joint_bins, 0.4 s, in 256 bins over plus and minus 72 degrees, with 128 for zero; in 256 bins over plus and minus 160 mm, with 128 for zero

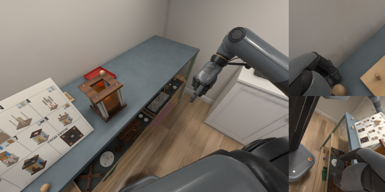R joints -15 79 26 116 122 -99 -75, 369 -393 169, -2 -3 -100, -17 98 -3, 0, tips 35 77 94, 30 110 121, 6 40 65, -13 37 60. L joints 38 84 -64 46 120 -34 -16, 494 771 22, -1 -1 -100, -91 -41 1, 40, tips 17 -18 124, 26 -75 125, 6 -75 125, -13 -41 67. Torso joints 662. Base. Camera 123 -27 564, 61 -23 -76, -35 -94 0

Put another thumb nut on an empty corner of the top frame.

128 128 128 128 128 128 128 0 128 128 128 128 128 128 128 128 128 128 128 128 128 127 128 127 128 128 127 96 128 125 128 128 130 128 128 130 128 128 128 128 128 128 128 128
